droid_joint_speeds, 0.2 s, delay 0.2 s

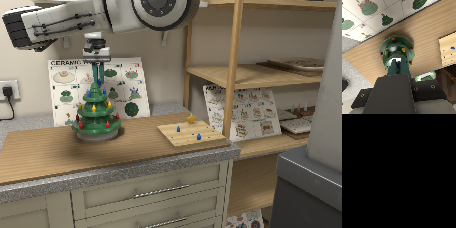R joints -43 79 84 84 -79 -95 -16, 855 -15 217, 0 -1 -100, -41 -91 1, 12. Torso joints 593. Base. Camera -157 291 450, 80 -50 -34, -52 -85 2

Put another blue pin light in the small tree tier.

[-0.01, -0.01, 0.01, 0.02, 0.01, 0.00, -0.01, 0.90, 0.000, 0.000, 0.000, 0.00]
